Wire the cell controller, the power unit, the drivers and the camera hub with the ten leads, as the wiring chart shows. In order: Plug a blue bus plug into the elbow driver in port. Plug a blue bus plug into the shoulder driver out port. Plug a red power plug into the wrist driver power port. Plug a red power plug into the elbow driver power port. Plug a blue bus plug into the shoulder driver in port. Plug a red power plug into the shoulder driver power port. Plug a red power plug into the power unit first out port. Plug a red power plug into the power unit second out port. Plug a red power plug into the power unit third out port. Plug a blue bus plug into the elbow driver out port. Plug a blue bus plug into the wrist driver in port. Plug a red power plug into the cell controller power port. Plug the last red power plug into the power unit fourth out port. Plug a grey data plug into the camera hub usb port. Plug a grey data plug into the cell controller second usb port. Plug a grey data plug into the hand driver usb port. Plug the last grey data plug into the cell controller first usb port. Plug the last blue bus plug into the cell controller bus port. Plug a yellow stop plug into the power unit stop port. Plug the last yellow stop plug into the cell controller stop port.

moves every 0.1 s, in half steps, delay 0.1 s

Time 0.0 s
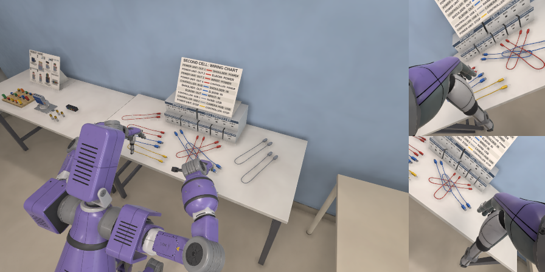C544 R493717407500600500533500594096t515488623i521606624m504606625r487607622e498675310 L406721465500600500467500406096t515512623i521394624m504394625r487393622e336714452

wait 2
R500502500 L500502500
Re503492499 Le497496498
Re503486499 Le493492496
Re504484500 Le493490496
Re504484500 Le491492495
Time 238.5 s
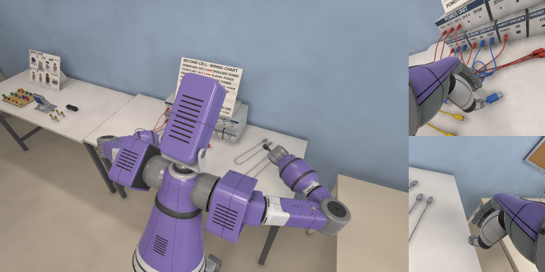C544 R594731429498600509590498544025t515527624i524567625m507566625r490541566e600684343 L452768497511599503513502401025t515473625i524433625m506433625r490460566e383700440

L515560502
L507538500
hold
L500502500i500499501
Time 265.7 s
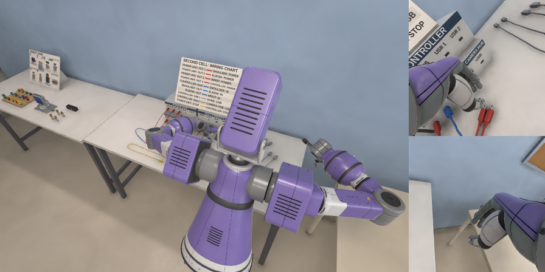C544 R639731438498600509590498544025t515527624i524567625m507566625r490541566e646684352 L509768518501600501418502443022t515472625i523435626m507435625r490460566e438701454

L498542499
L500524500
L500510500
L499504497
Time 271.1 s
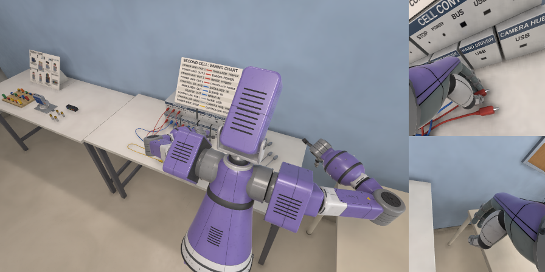C544 R639731438498600509590498544025t515527624i524567625m507566625r490541566e646684352 L498776519511599501489502401008t515464624i524442625m506441624r490460560e434706448

L499496502
L497486501500496500500r500499498
L496468502500488500500
L493454503500476500500
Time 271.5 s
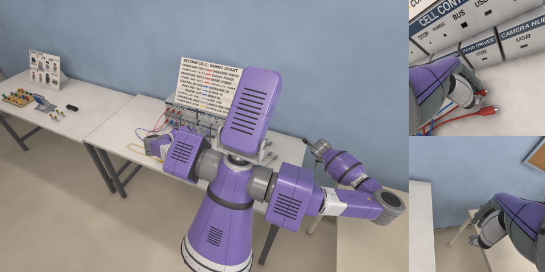C544 R639731438498600509590498544025t515527624i524567625m507566625r490541566e646684352 L498774519511599501491502400008t515464624i524442625m506441624r490459557e433705448

L492446505500468500500i498512496r500499499
L491446507500466500500
L491448507499466502500
L491450507499466502500
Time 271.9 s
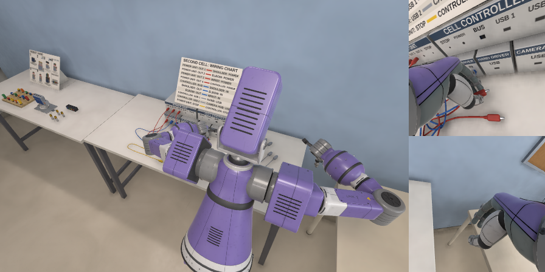C544 R639731438498600509590498544025t515527624i524567625m507566625r490541566e646684352 L496763520511599504514502401008t515464624i524442625m506441624r490458556e433703449

L491452507500466500500
L492456509500464500500
L491460511500464500500
L491462511499466502500e523498521
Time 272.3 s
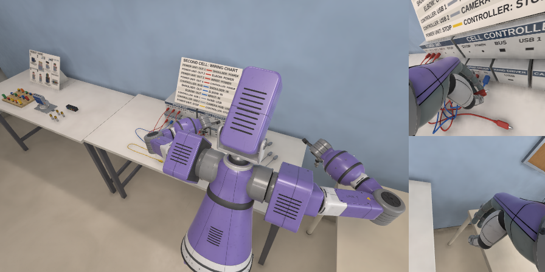C544 R639731438498600509590498544025t515527624i524567625m507566625r490541566e646684352 L494753522510599506539502408008t515464624i524442625m506441625r490458556e437704452

L492468509497466501500e524498522
L493470512500464500500
L495474513500466500500
L493480512499466502500
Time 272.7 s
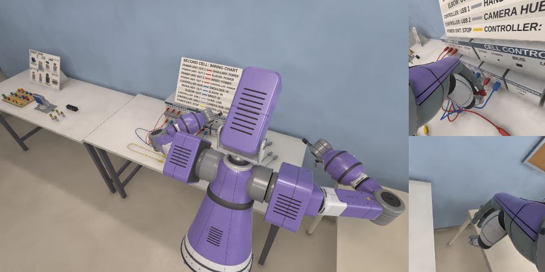C544 R639731438498600509590498544025t515527624i524567625m507566625r490541566e646684352 L492746524508599508561502421008t515464624i524443625m506441625r490458556e443704456

L496486511499466502500
L497494512500464500500
L497502512500466500500
L498508511500466500500
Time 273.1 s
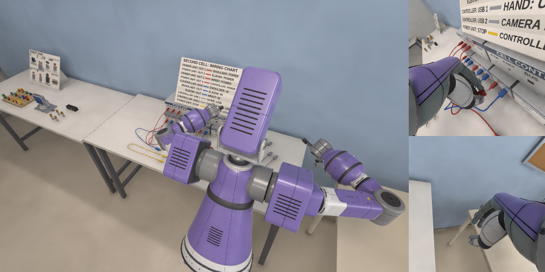C544 R639731438498600509590498544025t515527624i524567625m507566625r490541566e646684352 L491744527506599510579501439008t515464624i524443625m506441625r490458556e451706460

L501516510499470502500
L503522511499476502500
L502520508502486501500
hold
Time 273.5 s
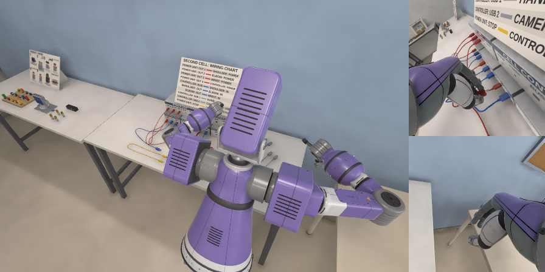C544 R639731438498600509590498544025t515527624i524567625m507566625r490541566e646684352 L491747529504599510590501456008t514464624i524443625m506441625r490458556e457708462

hold
L500500500500500500500
hold
Lt504479492i497512495r500499500
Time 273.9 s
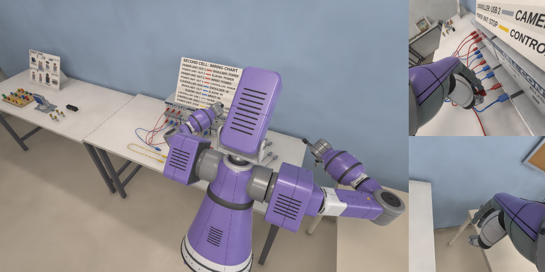C544 R639731438498600509590498544025t515527624i524567625m507566625r490541566e646684352 L491748529503599511590502457008t514464624i524443625m506441625r490458556e458709462

hold
hold
hold
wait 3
L512500526498496499500
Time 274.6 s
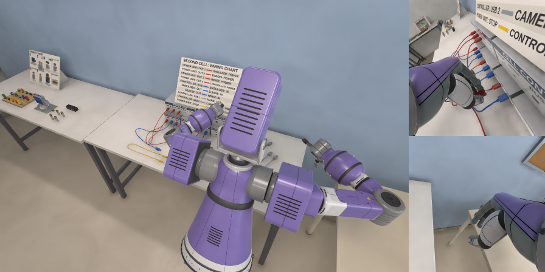C544 R639731438498600509590498544025t515527624i524567625m507566625r490541566e646684352 L491748529503599511590502457008t514464624i523443625m506441625r490457556e458709462

L524500549499492497500
L527500553499490497500e559480526
L522498546
L516498533
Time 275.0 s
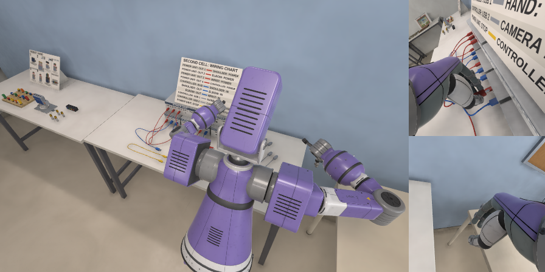C544 R639731438498600509590498544025t515527624i524567625m507566625r490541566e646684352 L495748538504599510593500462008t514464624i523443625m506441625r490457556e469705467

L512500523
L508500518
L508500514
L506500510
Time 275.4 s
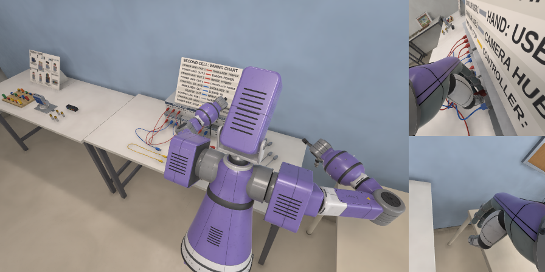C544 R639731438498600509590498544025t515527624i524567625m507566625r490541566e646684352 L497748543504599510593500462008t514464624i523443625m506441625r490457556e474704468

hold
hold
hold
hold
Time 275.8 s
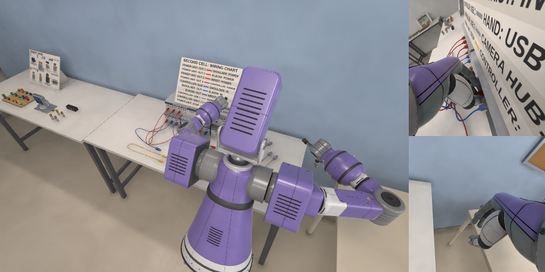C544 R639731438498600509590498544025t515527624i524567625m507566625r490541566e646684352 L498748544504599510593500462007t514464624i523443625m506441625r490457556e474703468

L505500499
L508498498
L506496501
L501494503
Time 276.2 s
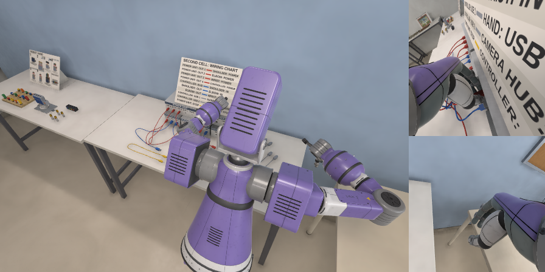C544 R639731438498600509590498544025t515527624i524567625m507566625r490541566e646684352 L498748543504599510593500462008t515464624i523442625m506441625r490457556e475703468

L497496505501500498500
L494502506
L498506503
L502506501
